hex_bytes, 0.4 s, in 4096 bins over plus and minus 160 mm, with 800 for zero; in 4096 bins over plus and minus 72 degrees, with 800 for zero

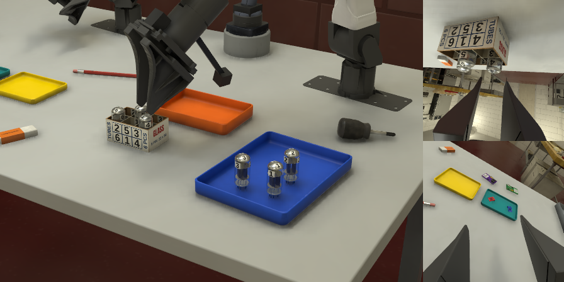R -339 389 1447, -44 35 -83, -79 -58 18, 75. L -95 431 996, -65 66 -37, 49 -1 -87, 33. Camera 506, 0 45 90, 100 0 0

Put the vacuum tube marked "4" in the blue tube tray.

8008008008008008000008A27D58B381280A8028FB
